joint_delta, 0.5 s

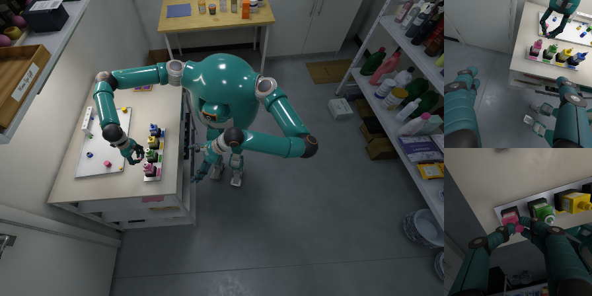R joints 99 75 -79 98 105 -88 -145, 475 -282 996, -7 2 -100, -99 -15 6, 6, tips 0 -12 146, 12 9 147, -12 12 147. L joints 83 62 -42 117 -88 64 -74, 469 29 1113, 28 -66 -69, -86 -49 12, 126, tips 0 75 145, 12 -74 147, -12 -74 147. Torso joints 465. Base. Camera 793 305 1874, -48 -21 -85, -32 95 -5

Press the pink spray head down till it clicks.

R513463510490502490502494t500504499i500497499m500496499 L483274455287471367185500 B500500500
